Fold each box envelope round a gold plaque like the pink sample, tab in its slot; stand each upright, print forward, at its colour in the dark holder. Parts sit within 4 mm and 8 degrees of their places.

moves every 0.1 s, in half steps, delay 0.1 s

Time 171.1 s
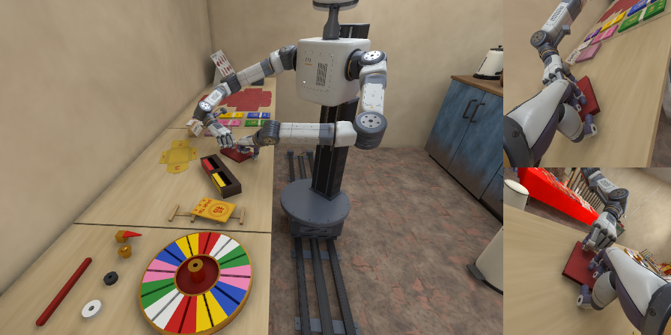C532 R472629490521595477564469429019t516522606i517570608m506543574r490540566l479539560e472579590 L494630476483597519565525428012t518472606i518434607m506457574r490460566l478461560e593583426

R494494506493500496500t502506499 Li498494504
R495484504491500492500e499498509
R500480500490500489500
R505482492490500489500
R509492489491500492500
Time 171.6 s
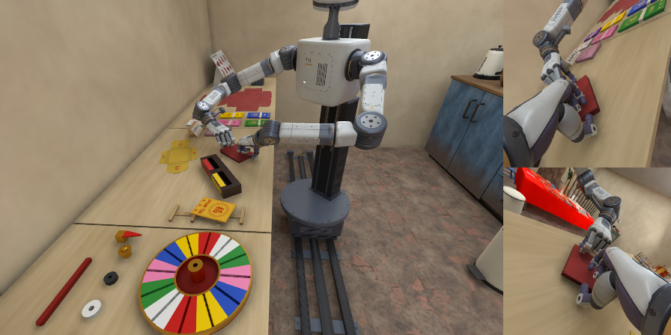C532 R471626490527592471561460432019t517523607i517570608m506543574r490540566l479539560e472580592 L494630476483597519565525428012t518472606i518434607m506457574r490460566l478461560e593583426

R510500487493500493500 Li498494505
R511506490494500494500t501506498 Li498493505
R510508492496498495500
R509508494 Lt499499501
R505506496
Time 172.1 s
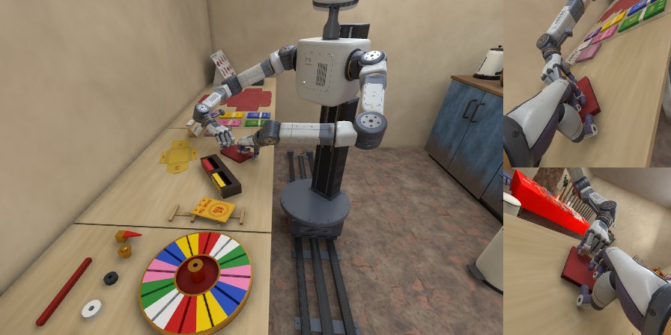C532 R472627490530590467560455433020t516522607i517570608m506543574r490540566l479539560e473582592 L494630475483597519565525428012t518473606i517434608m506457574r490460566l478461560e594583426

R503504499498500499500t502508498
R501504503
R498506503
R497506505
R495506504
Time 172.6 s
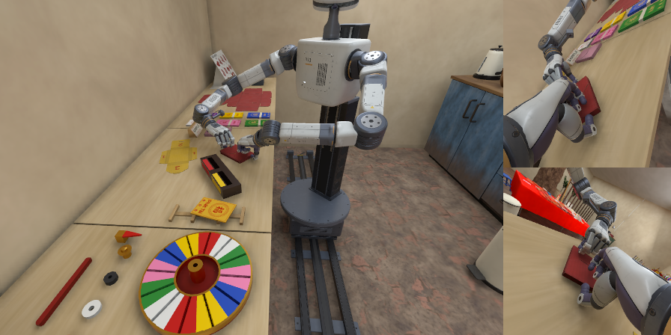C532 R471628490530589466560455434016t516526606i517570608m506543574r490540566l479539560e473583592 L494630475483597519565525428012t517473607i517434608m506457574r490460566l478461560e594583426

R494508506t502503499 Lt500499499
hold
Rt502499500 Li498494505
R499506502t502498501
Rt502496501
Rt501496501 Lt500499499i498494504
Rt501495501 Lt500499500
R499506502507496507500t501494501 L498510503498496499500
